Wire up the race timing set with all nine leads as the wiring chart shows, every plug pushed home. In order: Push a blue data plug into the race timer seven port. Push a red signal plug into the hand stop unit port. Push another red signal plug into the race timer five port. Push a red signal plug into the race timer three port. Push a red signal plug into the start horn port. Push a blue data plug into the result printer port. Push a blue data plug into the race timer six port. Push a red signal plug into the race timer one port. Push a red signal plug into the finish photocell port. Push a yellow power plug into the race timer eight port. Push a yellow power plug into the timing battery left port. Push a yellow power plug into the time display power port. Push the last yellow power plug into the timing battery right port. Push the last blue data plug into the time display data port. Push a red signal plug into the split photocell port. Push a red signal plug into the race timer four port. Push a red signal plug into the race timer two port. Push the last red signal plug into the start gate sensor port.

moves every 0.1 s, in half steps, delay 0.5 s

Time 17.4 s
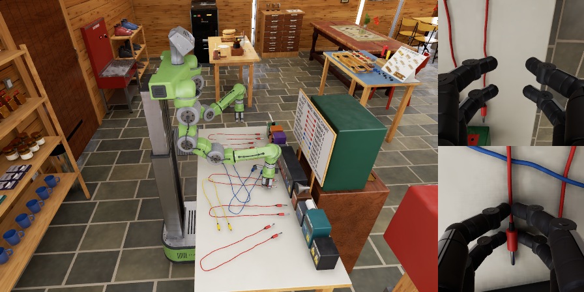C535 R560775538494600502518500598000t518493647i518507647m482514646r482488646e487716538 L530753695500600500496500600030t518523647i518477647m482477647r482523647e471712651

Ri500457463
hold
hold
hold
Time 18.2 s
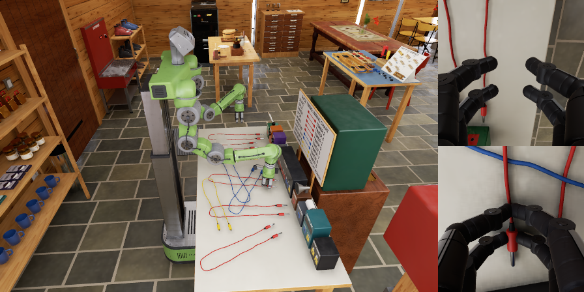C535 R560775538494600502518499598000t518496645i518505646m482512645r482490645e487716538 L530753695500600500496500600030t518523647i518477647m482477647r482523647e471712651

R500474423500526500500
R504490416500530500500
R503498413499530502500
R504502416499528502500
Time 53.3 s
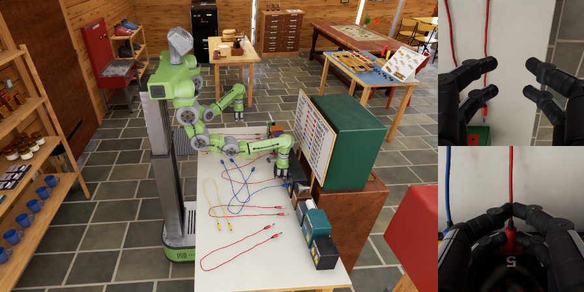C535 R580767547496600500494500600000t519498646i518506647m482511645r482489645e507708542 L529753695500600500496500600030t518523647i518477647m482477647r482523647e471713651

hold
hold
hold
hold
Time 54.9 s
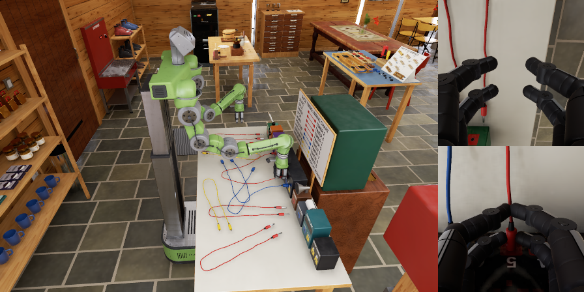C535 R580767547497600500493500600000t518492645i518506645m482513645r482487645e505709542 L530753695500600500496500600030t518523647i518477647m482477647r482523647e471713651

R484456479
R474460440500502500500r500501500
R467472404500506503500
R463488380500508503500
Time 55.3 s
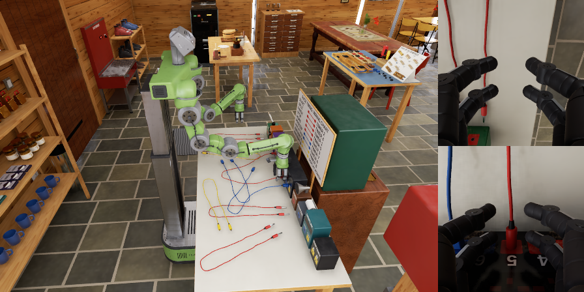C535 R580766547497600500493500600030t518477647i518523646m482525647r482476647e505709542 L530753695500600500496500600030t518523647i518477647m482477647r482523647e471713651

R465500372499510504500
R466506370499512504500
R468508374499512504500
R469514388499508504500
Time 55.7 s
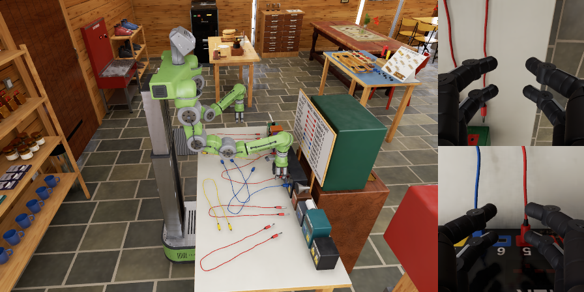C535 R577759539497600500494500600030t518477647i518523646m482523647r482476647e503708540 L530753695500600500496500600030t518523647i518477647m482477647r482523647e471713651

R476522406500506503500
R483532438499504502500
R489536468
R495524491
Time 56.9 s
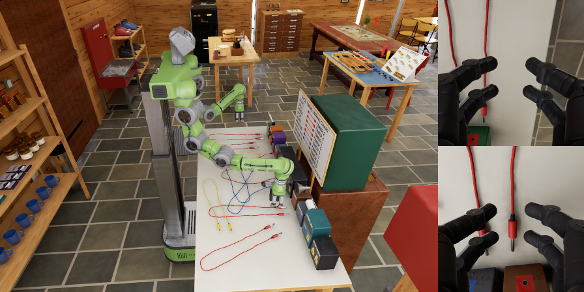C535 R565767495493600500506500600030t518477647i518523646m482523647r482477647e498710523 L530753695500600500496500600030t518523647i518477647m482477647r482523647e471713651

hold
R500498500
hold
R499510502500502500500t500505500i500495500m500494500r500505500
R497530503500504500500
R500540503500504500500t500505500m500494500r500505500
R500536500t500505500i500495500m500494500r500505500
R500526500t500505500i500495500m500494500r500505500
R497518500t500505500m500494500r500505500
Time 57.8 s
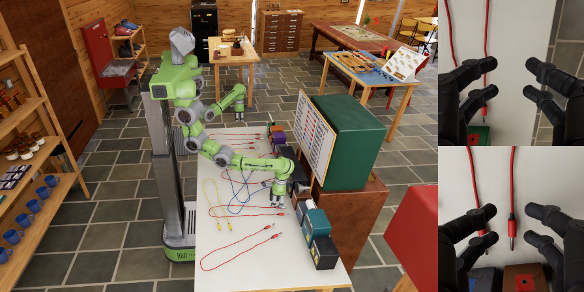C535 R565767495493600500506500600030t518477647i518523646m482523647r482477647e498710523 L530753695500600500496500600030t518523647i518477647m482477647r482523647e471713651

R497512500t500505500i500495500m500494500r500505500
Rt500505500i500495500m500495500r500505500
Rt500505500i500495500m500499500r500501500
Rt500505500i500495500
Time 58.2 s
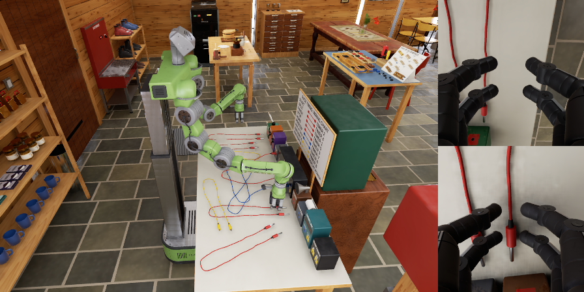C535 R566774496492600501508500600019t518483647i518518646m482517647r482482647e498712523 L530753695500600500496500600030t518523647i518477647m482477647r482523647e471713651

Rt500505500i500495500
Rt500505500i500495500
Rt500505500i500495500
Rt500505499i500494499
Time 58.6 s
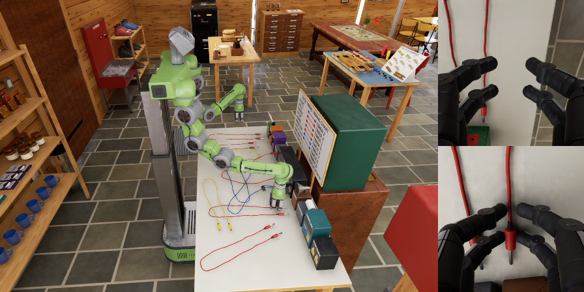C535 R566775496494600500508500600007t518490647i518512647m482512647r482485647e498713523 L530753695500600500496500600030t518523647i518477647m482477647r482523647e471713651

Rt500505499i500492499
Rt500509495i500488494m500490496r500510496
Rt500522487i500469481m500471485r500529485
Rt500533476i500456463m500457470r500543470
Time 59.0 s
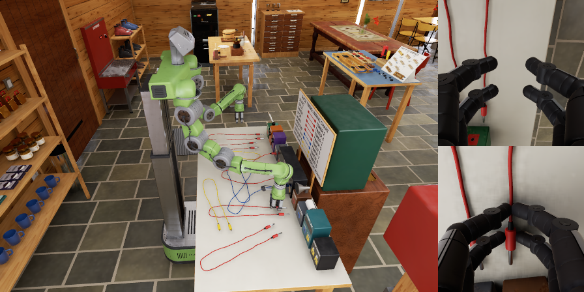C535 R566775496494600500508500600000t518495647i518508647m482513647r482485647e498713523 L530753695500600500496500600030t518523647i518477647m482477647r482523647e471713651

Rt500536473i500452458m500455465r500546466
hold
Rm500456466
Rt500534474
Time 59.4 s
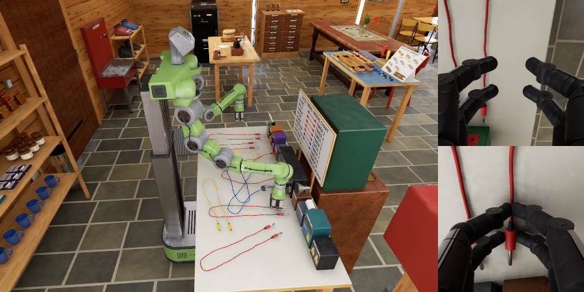C535 R566775496494600500508500600000t518496648i518507648m482513646r482486646e498713523 L530753695500600500496500600030t518523647i518477647m482477647r482523647e471713651

hold
R496504499
R496494499
R494474501
R496444502
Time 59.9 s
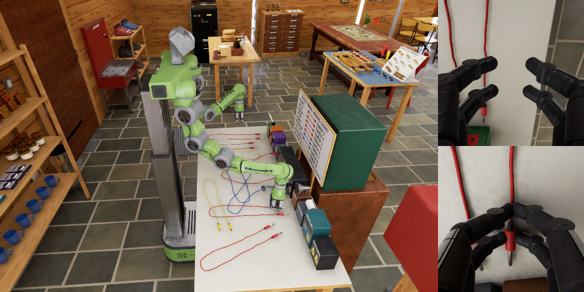C535 R566775496493600500508500600000t518498647i518507647m482510645r482488645e498713523 L530753695500600500496500600030t518523647i518477647m482477647r482523647e471713651

R490426522
R475422557501498498500
R461442590501496498500
R454470612500494500500
R449494624500492500500
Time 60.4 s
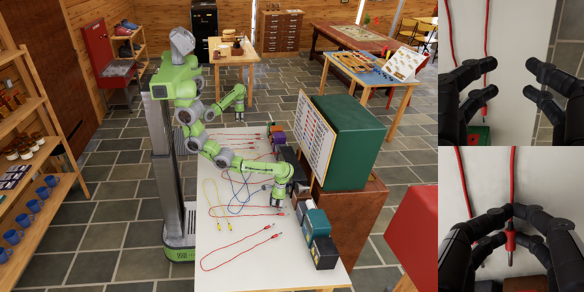C535 R565772496493600501508500600000t518498646i518507647m482510645r482488645e498712523 L531753694499600500496500600030t518523647i518477647m482477647r482523647e471713651

R450500626501492498500
R461500628501492498500
R480500630503492500500
R508502630503494500500
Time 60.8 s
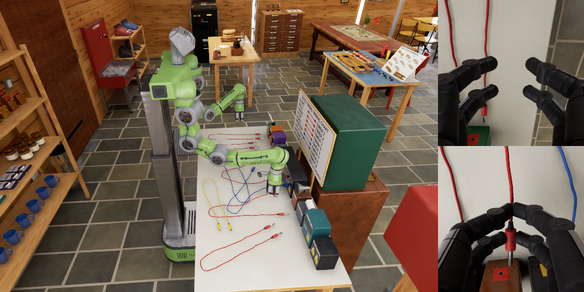C535 R560759509495600500506500600000t518498646i518507647m482510645r482488645e492710528 L530753695500600500496500600030t518523647i518477647m482477647r482523647e471713651

R535502626503494500500
R553510609501494498500
R559524586
R552534557
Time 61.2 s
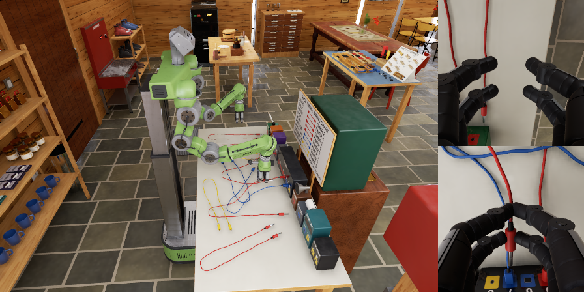C535 R552758535496600499501501600000t518498646i518507647m482510645r482488645e480714538 L530753695500600500496500600030t518523647i518477647m482477647r482523647e471713651

R541536528
R527528509
R512514502
hold
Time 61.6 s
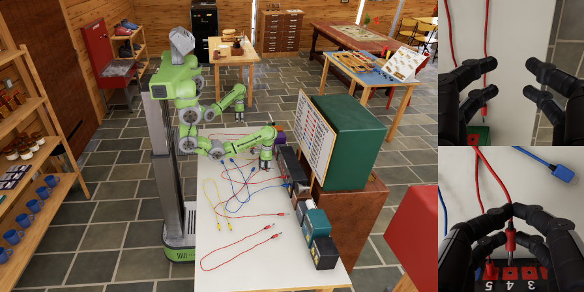C535 R560760559496600499497501600000t518498646i518507647m482510645r482488645e487715544 L530753695500600500496500600030t518523647i518477647m482477647r482523647e471713651

R498498499
hold
hold
hold
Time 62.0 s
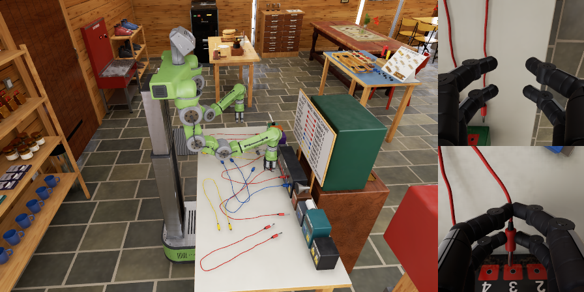C535 R568767565496600500497500600000t518498646i518507647m482510645r482488645e496716548 L530753695500600500496500600030t518523647i518477647m482477647r482523647e471713651

R500500497
hold
hold
hold
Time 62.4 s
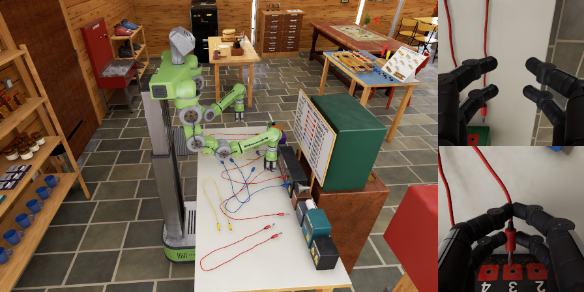C535 R568767565497600500497500600000t518498646i518507647m482510645r482488645e495716548 L530753695500600500496500600030t518523647i518477647m482477647r482523647e471713651

R508502499500494500500
R520504501500490500500
R520502501501492498500
R514500501
R511498499
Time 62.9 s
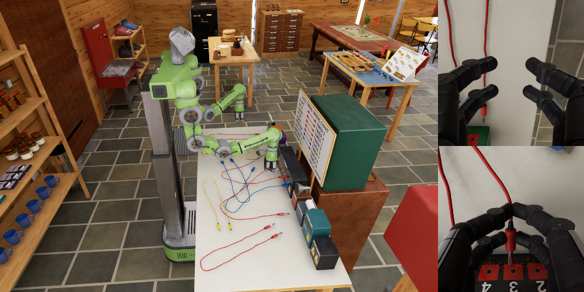C535 R568767565497600500497500600000t518498646i518507647m482510645r482488645e495716548 L530753695500600500496500600030t518523647i518477647m482477647r482523647e471713651

R510496498
R506496499
R500498500500500500500
R498498499
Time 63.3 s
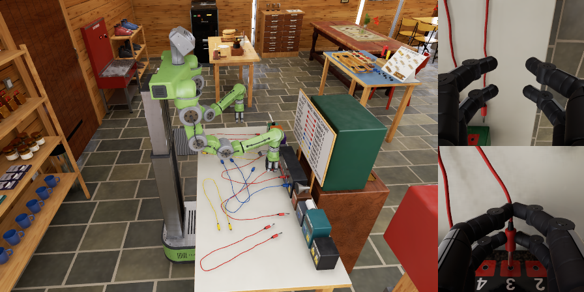C535 R572768565497600500491500600000t518498646i518507647m482510645r482488645e499715548 L530753695500600500496500600030t518523647i518477647m482477647r482523647e471713651

hold
hold
hold
R507498501
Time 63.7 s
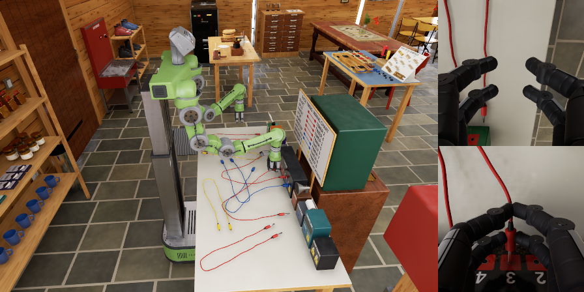C535 R574768565497600500492500600000t518498646i518507647m482510645r482488645e500714549 L530753695500600500496500600030t518523647i518477647m482477647r482523647e471713651

R517498501
R523498500
R524498499
R524498499
R524498499
R527498499
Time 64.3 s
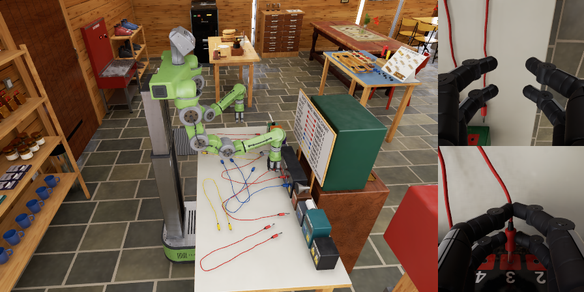C535 R575768565497600500492500600000t518498646i518507647m482510645r482488645e502713549 L530753695500600500496500600030t518523647i518477647m482477647r482523647e471713651

R526498500
R521498499
R518496499
hold
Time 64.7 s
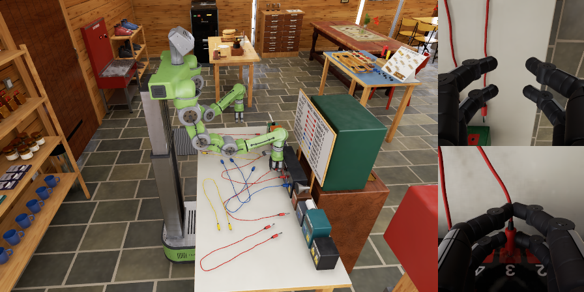C535 R577767565496600500492499600000t518498646i518507647m482510645r482488645e505712549 L530753695500600500496500600030t518523647i518477647m482477647r482523647e471713651

hold
hold
R504498498
R494498498
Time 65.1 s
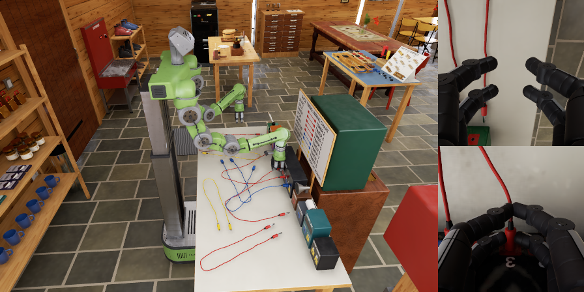C535 R580767565496600500492499600000t518498646i518507647m482510645r482488645e507710550 L530753695500600500496500600030t518523647i518477647m482477647r482523647e471713651

R493498499
hold
hold
hold
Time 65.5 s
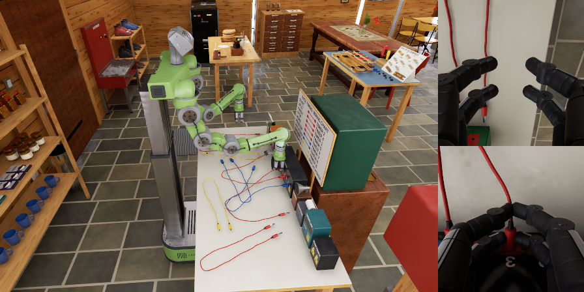C535 R580767565496600500492499600000t518498646i518507647m482510645r482488645e508710550 L530753695500600500496500600030t518523647i518477647m482477647r482523647e471713651

R497498500i500453459m500456467r500544467
R498498499t500522484i500464473m500467479r500534479
R498498499t500499496i500491492m500491495r500511495
Rt500481500i500513499m500510501r500492501
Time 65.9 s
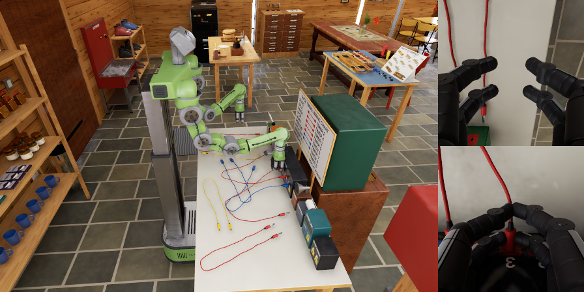C535 R579767565497600500492500600000t518498646i518507647m482510645r482488645e506711549 L531753695499600500496500600030t518523647i518477647m482477647r482523647e471713651

R498496499t501479501i500517500m500513501r500489501
Rm500514501r500488501
R498492499t500493501m500508501r500493501
R497486497t500499500m500502500r500498500
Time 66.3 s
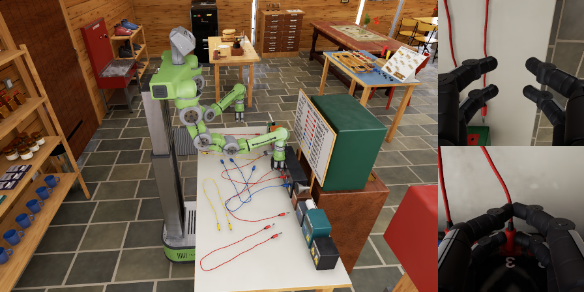C535 R579767565497600500492500600000t518496646i518506646m482511645r482487646e506711549 L530753695500600500496500600030t518523647i518477647m482477647r482523647e471713651

R492470491i500501500
R486456476m500499500r500501500
R481458438
R478470400499502502500
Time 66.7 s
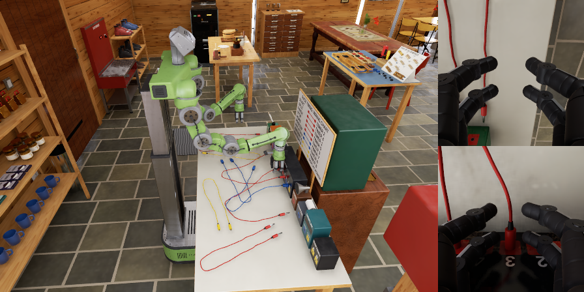C535 R579767565497600500491500600029t519477647i518521646m482523646r482477647e506711549 L530753695500600500496500600030t518523647i518477647m482477647r482523647e471713651

R478486374500504503500
R480498366500504503500
R481504364497506503500
R483504365497506503500
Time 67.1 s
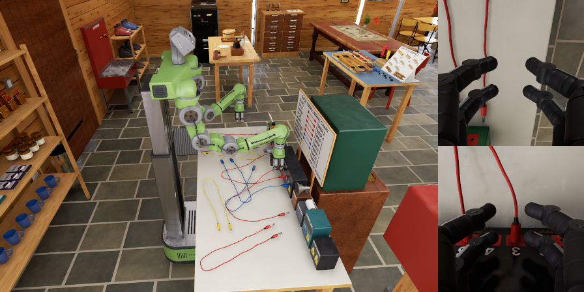C535 R578760562497600500491500600031t519477646i518523647m482523646r482477647e505710549 L530753695500600500496500600030t518523647i518477647m482477647r482523647e471713651

R483502365497506503500
R481502367499506502500
R481504367499506502500
R482506370499506502500
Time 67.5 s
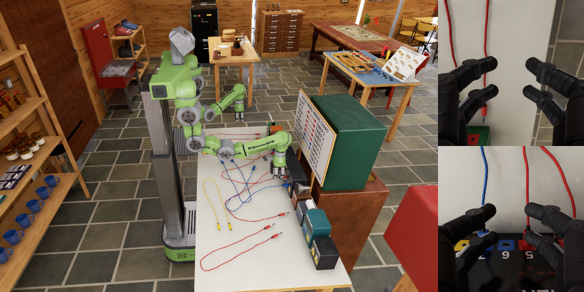C535 R573758536496600501494499600031t519477646i518523647m482523646r482477647e500710539 L530753695500600500496500600030t518523647i518477647m482477647r482523647e471713651

R485512385499506502500
R487520405
R490530438497502500500
R494534467
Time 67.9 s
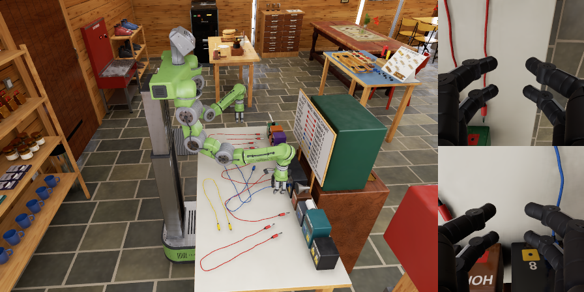C535 R569759505494600501499499600031t519477646i518523647m482523646r482477647e500709526 L530753695500600500496500600030t518523647i518477647m482477647r482523647e471713651

R496524489
hold
hold
hold
